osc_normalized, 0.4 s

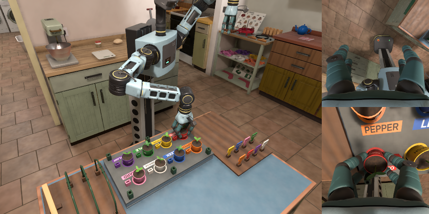R 381 -379 66, 0 0 -100, -57 -82 0, 33, tips 19 -24 131, 19 25 131, -19 25 131, -19 -24 131. L 415 186 464, 0 0 -100, 0 -100 0, 112, tips 19 66 131, 19 -66 131, -19 -66 131, -19 66 131. Base. Camera 630 -1118 753, -38 73 -57, 89 46 1

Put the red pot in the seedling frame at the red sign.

[0.001, 0.002, 0.044, 0.000, 0.000, 0.000, 0.12, 0.000, -0.054, 0.001, 0.000, 0.049, 0.002, 0.000, 0.055, 0.002, 0.000, -0.054, 0.002, 0.000, 0.000, 0.000, 0.000, 0.000, 0.000, -1.00, 0.000, 0.000, 0.000, 0.000, 0.000, 0.000, 0.000, 0.000, 0.000, 0.000, 0.000, 0.000, 0.000, 0.000, 0.000]
